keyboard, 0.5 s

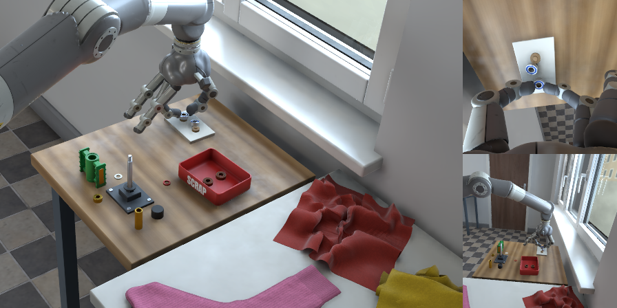R -31 982 1436, 0 100 0, -89 0 -45, 13, tips 0 -21 158, 30 121 160, 0 16 160, -30 121 160. Base. Camera 1007, 5 60 80, 100 -8 0

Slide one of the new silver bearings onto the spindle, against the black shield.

> a10 r25 s28 e12 x13 thumb 0 1 0 index 0 -12 8 middle 0 -1 0 ring 0 -11 7
